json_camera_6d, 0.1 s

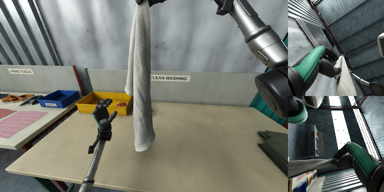R -5 -249 248, -85 33 41, -46 -7 -89, 0, tips 14 39 125, 19 51 126, 4 50 126, -13 47 122, -28 49 109. L -138 55 395, 75 -46 -48, 61 76 23, 30, tips 15 -24 124, 21 -69 125, 4 -69 125, -13 -70 122, -28 -72 109. Base. Head 6 24. Camera 1391, -1 -88 -47
{"right": {"position": [-0.005, -0.249, 0.248], "rotation": [0.267, 0.940, -0.211, -0.456, -0.070, -0.887], "gripper": 0.000, "thumb": [0.014, 0.039, 0.125], "index": [0.019, 0.051, 0.126], "middle": [0.004, 0.050, 0.126], "ring": [-0.013, 0.047, 0.122], "little": [-0.028, 0.049, 0.109]}, "left": {"position": [-0.138, 0.055, 0.395], "rotation": [-0.261, 0.464, -0.847, 0.613, 0.757, 0.225], "gripper": 0.030, "thumb": [0.015, -0.024, 0.124], "index": [0.021, -0.069, 0.125], "middle": [0.004, -0.069, 0.125], "ring": [-0.013, -0.070, 0.122], "little": [-0.028, -0.072, 0.109]}, "base": [0.000, 0.000, 0.000], "head": [0.098, 0.421]}

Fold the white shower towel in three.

{"right": {"position": [-0.011, -0.250, 0.247], "rotation": [0.267, 0.940, -0.211, -0.456, -0.070, -0.887], "gripper": 0.000, "thumb": [0.018, 0.063, 0.115], "index": [0.019, 0.037, 0.120], "middle": [0.005, 0.043, 0.123], "ring": [-0.013, 0.048, 0.122], "little": [-0.028, 0.049, 0.109]}, "left": {"position": [-0.136, 0.051, 0.400], "rotation": [-0.368, 0.445, -0.816, 0.605, 0.781, 0.153], "gripper": 0.030, "thumb": [0.015, -0.024, 0.124], "index": [0.021, -0.069, 0.126], "middle": [0.004, -0.069, 0.126], "ring": [-0.013, -0.070, 0.122], "little": [-0.028, -0.072, 0.109]}, "base": [0.000, 0.000, 0.000], "head": [0.098, 0.422]}
